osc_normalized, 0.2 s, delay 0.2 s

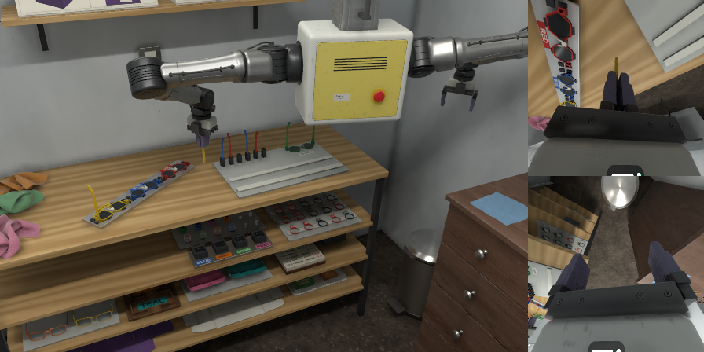R 241 -520 245, 0 0 -100, -57 -82 0, 94. L 205 456 162, 1 1 -100, -56 -83 -1, 5. Base. Camera -1389 459 959, 85 -12 -51, -14 -99 0

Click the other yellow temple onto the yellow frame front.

[0.000, 0.000, 0.000, 0.000, 0.000, 0.000, -1.00, -0.126, 0.255, 0.000, 0.007, 0.006, -0.373, 1.00, 0.000, 0.000, 0.000]
